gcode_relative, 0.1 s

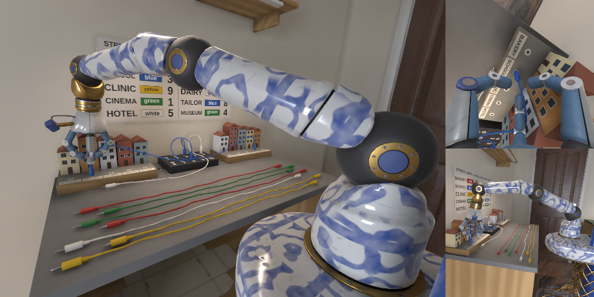R 651 340 81, 14 8 -99, 99 0 14, 29, tips 0 -23 132, 19 11 133, -19 11 133. Base. Camera -44 341 279, 80 -55 -25, -56 -83 4

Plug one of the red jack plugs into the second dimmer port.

G91 G1 X-6.8 Y-0.3 Z15.0 A1.0 B0.8 C-4.0 S28.4
